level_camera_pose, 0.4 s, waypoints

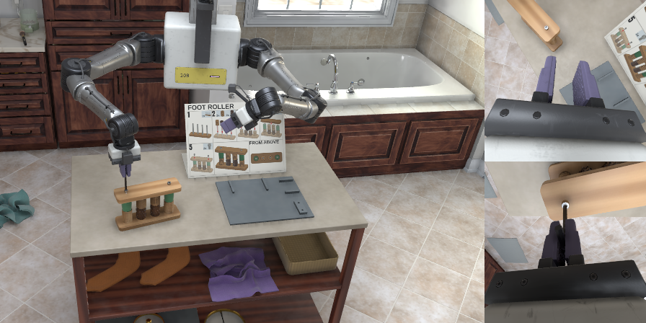R -304 1054 1519, 0 100 0, 90 0 43, 5. L 30 900 1610, -71 68 18, 41 19 89, 26. Base. Camera 1281, 5 54 84, 100 -9 0
R424763630500600500590500543005 L507725653429568518541519589026 B500500500

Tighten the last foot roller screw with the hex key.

R424764630500600500590500543000
